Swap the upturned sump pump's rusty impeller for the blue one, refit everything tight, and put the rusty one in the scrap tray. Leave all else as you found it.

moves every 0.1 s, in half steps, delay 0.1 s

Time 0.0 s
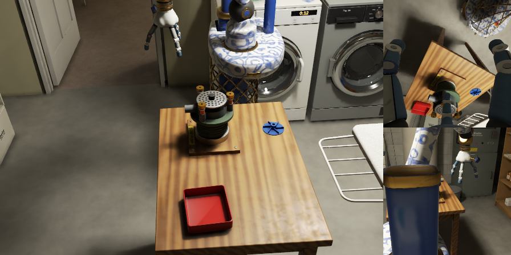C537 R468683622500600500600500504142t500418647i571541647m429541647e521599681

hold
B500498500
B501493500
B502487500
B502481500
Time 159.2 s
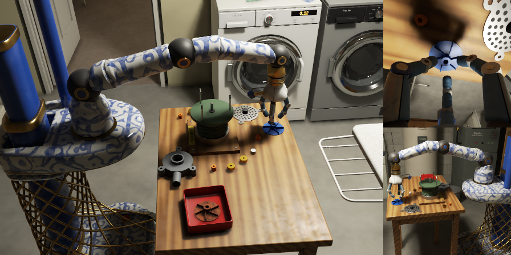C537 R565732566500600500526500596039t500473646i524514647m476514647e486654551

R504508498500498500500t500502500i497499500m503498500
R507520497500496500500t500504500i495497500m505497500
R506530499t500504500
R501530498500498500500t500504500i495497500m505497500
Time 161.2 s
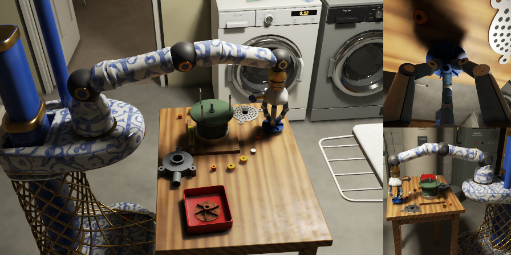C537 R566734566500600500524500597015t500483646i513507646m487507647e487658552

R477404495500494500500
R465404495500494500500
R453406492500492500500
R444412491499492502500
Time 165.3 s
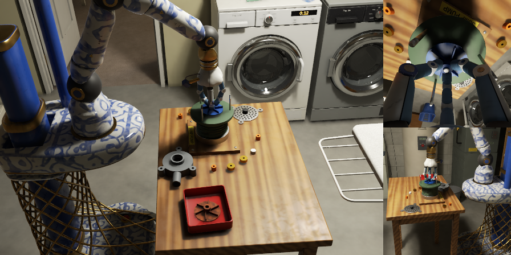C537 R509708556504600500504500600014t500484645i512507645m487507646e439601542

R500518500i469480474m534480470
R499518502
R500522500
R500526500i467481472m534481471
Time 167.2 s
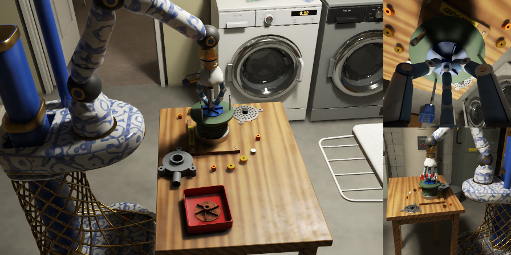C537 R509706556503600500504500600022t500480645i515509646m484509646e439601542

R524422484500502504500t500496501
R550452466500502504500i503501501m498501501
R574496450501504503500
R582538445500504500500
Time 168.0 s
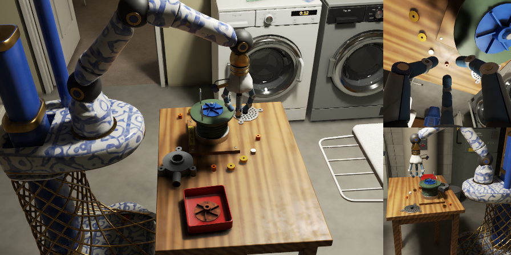C537 R533708540499600501509500600035t500474646i522513647m478513647e456611535

R549592467499504497500
R540588471499504497500
R529578480
R516558489
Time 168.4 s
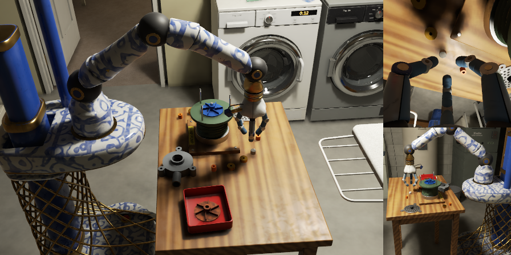C537 R542727533499600500512500599035t500474646i522513647m478513647e469625532

R508540495
R502520497
hold
hold
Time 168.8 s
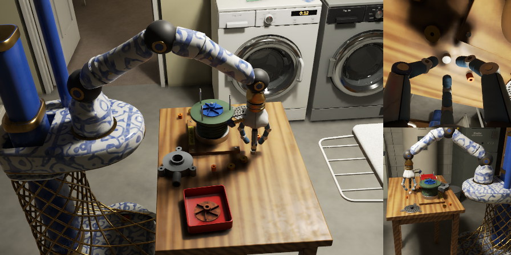C537 R544734532500600500512500599035t500474646i522513647m478513647e473630531

hold
R500510500t500504500i495497500m505497500
R498522499
R498528499t500505500i495497500m505497500
R500528500t500504501i495497500m505497500
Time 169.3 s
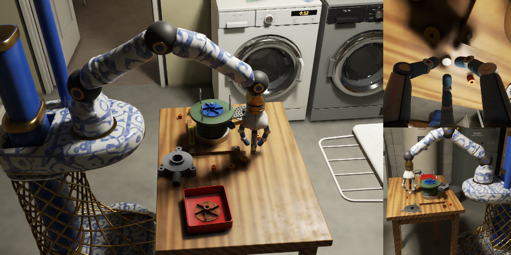C537 R544737532500600500512500599029t500477646i519511647m481511647e474631530

R500522500t500504500i495497500m505497500
R500514500t500505500i495497500m505497500
R500506500t500506500i495497500m505497500
Rt500505500i497498500
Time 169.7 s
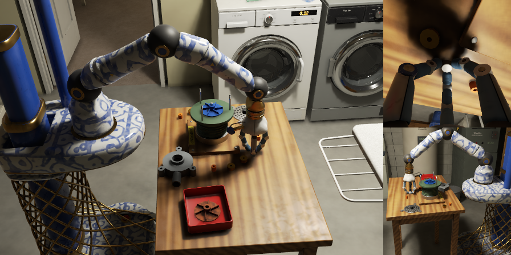C537 R544742532500600500512500599018t500482647i514508647m486508647e475634530

Rt500503498i494497497m506497497
Rt500507496i489494493m511494493
Rt500510494i485491490m515491490
Ri486492491m514492491
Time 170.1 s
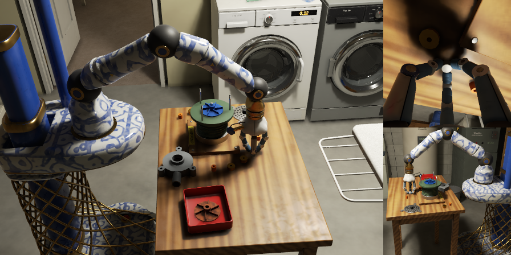C537 R544742532500600500512500599014t500483647i513507647m487507647e475634530

Ri487492492m514493492
hold
hold
R500496500
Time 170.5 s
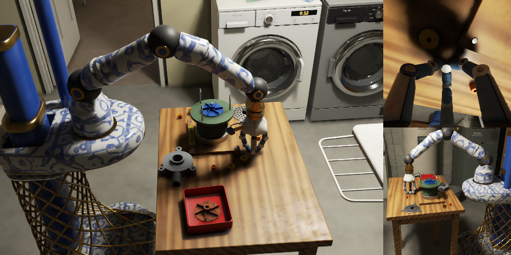C537 R544742532500600500512500599013t500484646i512507646m488507646e475634530

R500482500
R497462501
R494436501
R490418505
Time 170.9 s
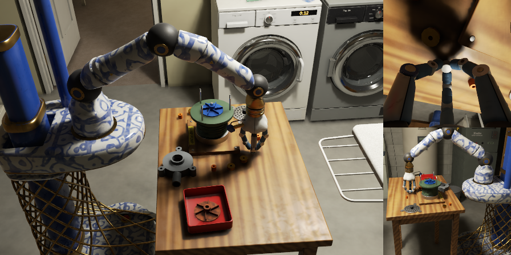C537 R544738532500600500512500599013t500484646i512507646m488507646e474632530

R484408511
R475406517
R463410524
R454416532
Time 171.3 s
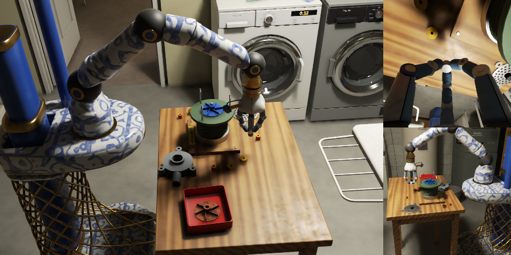C537 R540718534501600500512500599013t500484646i512507646m488507646e465621532

R442428539
R433438545
R426452550
R423466551
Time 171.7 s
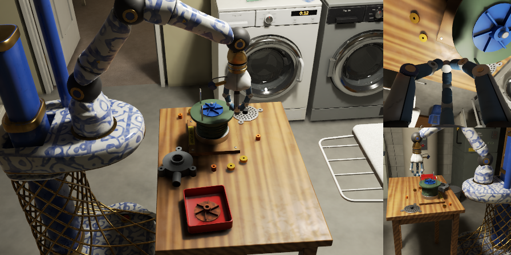C537 R528702542501600500512500599013t500484646i512507646m488507646e452608537

R430480548
R440490542
R455498530
R471500520
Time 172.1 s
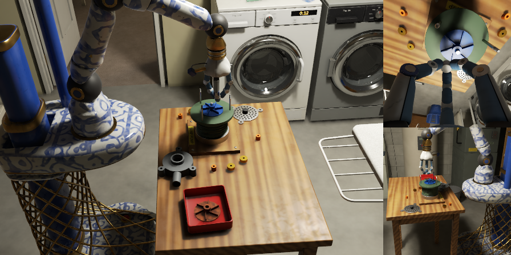C537 R513697553501600500512500599013t500484646i512507646m488507646e438600542

R486500510499500502500
hold
hold
hold
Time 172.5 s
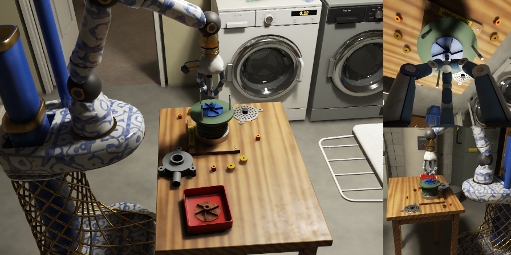C537 R509696556501600500512500599013t500484646i512507646m488507646e435599543

R500502500
R501506503
R501508503
R502510501t500511495m513493493
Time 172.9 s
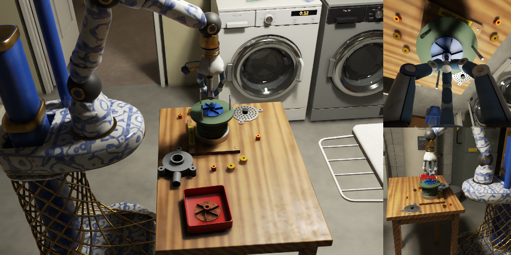C537 R509697556500600500512500599013t500484646i512507646m488507646e436599543

R500510500
R500510500
R500510500
R500512500
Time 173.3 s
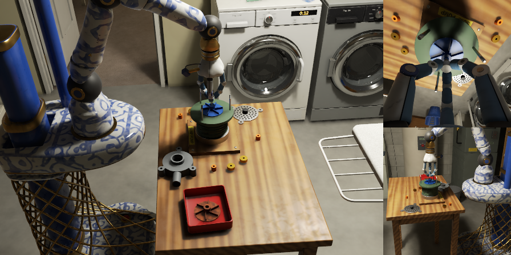C537 R509700556500600500512500599013t500484646i512507646m488507646e437600543

R500512500
R500510500
R500510500
R500510500
